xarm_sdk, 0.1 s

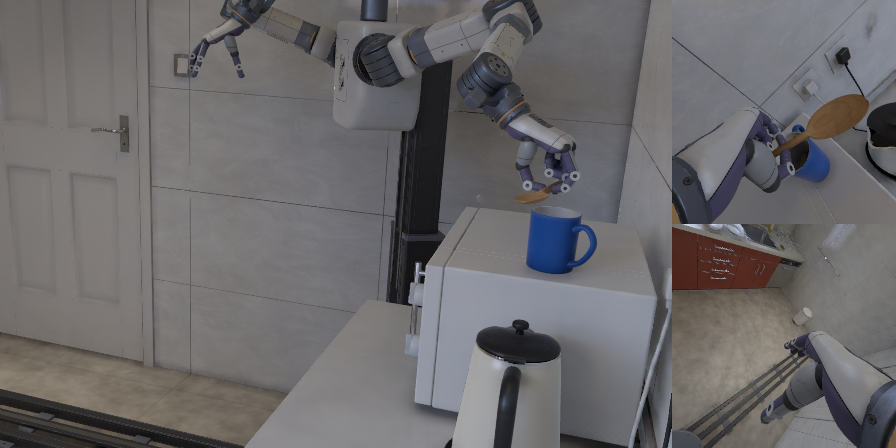R 451 0 514, 0 0 -100, 100 0 0, 96, tips 15 -12 123, 21 106 124, 4 106 125, -13 107 122, -28 104 102. L -46 853 392, -13 12 -98, 73 -66 -18, 1, tips 18 -34 106, 19 -56 108, 6 -45 64, -10 -42 58, -22 -41 52. Base. Camera 538 1905 636, -21 -94 -26, -98 20 5
right.set_servo_cartesian([450.7, -0.1, 514.4, -179.9, 0.0, 90.0])
right.set_gripper_position(850)
right.move_thumb(14.9, -12.0, 123.1)
right.move_index(21.1, 105.6, 124.2)
right.move_middle(3.9, 106.3, 125.3)
right.move_ring(-12.6, 106.7, 121.6)
right.move_little(-28.1, 104.4, 102.2)
left.set_servo_cartesian([-45.7, 853.3, 391.7, -169.9, 0.1, 47.8])
left.set_gripper_position(9)
left.move_thumb(17.7, -34.2, 106.0)
left.move_index(18.6, -55.7, 107.8)
left.move_middle(6.4, -44.7, 64.2)
left.move_ring(-10.3, -42.0, 57.7)
left.move_little(-21.7, -41.0, 52.1)
base.move(0.0, 0.0, 0.0)

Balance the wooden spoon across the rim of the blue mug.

right.set_servo_cartesian([451.0, -0.3, 514.2, -179.9, 0.0, 90.0])
left.set_servo_cartesian([-58.1, 857.9, 386.8, -169.4, 0.3, 47.7])
left.set_gripper_position(2)
left.move_thumb(17.7, -36.0, 104.1)
left.move_index(19.5, -51.0, 105.1)
left.move_middle(6.4, -44.7, 64.1)
left.move_ring(-10.5, -42.1, 57.6)
left.move_little(-21.1, -40.2, 52.6)
base.move(0.1, 0.0, 0.0)
